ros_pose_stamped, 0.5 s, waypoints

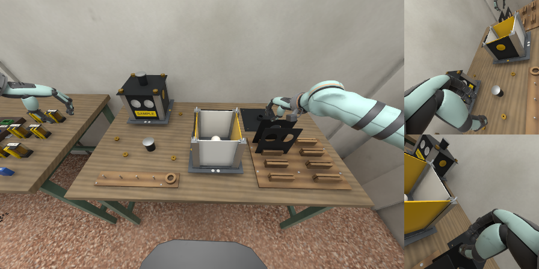R 575 -251 1019, 16 7 -99, 92 36 17, 16, tips 13 25 104, 17 54 106, 3 53 105. L 438 426 1123, 0 0 -100, -82 57 0, 34, tips 13 -16 104, 18 -63 106, 3 -62 105. Base. Head 2 42. Camera 128 3 1394, 67 2 -74, 3 -100 0
right_pose: {position: {x: 0.5750, y: -0.2515, z: 1.0188}, orientation: {x: 0.561, y: 0.823, z: 0.073, w: 0.046}}
right_gripper: {position: 0.0156}
right_thumb: {thumb_x: 0.0126, thumb_y: 0.0253, thumb_z: 0.1044}
right_index: {index_x: 0.0175, index_y: 0.0537, index_z: 0.1056}
right_middle: {middle_x: 0.0031, middle_y: 0.0533, middle_z: 0.1054}
left_pose: {position: {x: 0.4381, y: 0.4256, z: 1.1225}, orientation: {x: 0.464, y: -0.886, z: -0.001, w: 0.000}}
left_gripper: {position: 0.0341}
left_thumb: {thumb_x: 0.0128, thumb_y: -0.0159, thumb_z: 0.1043}
left_index: {index_x: 0.0176, index_y: -0.0631, index_z: 0.1059}
left_middle: {middle_x: 0.0033, middle_y: -0.0622, middle_z: 0.1050}
base: {forward: 0.0000, left: 0.0000, turn_left: 0.000}
head: {pan: 0.033, tilt: 0.730}

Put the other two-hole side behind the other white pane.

right_pose: {position: {x: 0.5793, y: -0.3341, z: 0.9834}, orientation: {x: 0.699, y: 0.710, z: 0.060, w: 0.061}}
right_gripper: {position: 0.0159}
right_thumb: {thumb_x: 0.0125, thumb_y: 0.0253, thumb_z: 0.1045}
right_index: {index_x: 0.0174, index_y: 0.0538, index_z: 0.1056}
left_pose: {position: {x: 0.4382, y: 0.4255, z: 1.1225}, orientation: {x: 0.464, y: -0.886, z: -0.001, w: 0.000}}
left_gripper: {position: 0.0342}
left_thumb: {thumb_x: 0.0132, thumb_y: -0.0156, thumb_z: 0.1044}
left_index: {index_x: 0.0175, index_y: -0.0631, index_z: 0.1059}
left_middle: {middle_x: 0.0034, middle_y: -0.0620, middle_z: 0.1050}
base: {forward: 0.0000, left: 0.0001, turn_left: 0.000}
head: {pan: 0.035, tilt: 0.729}
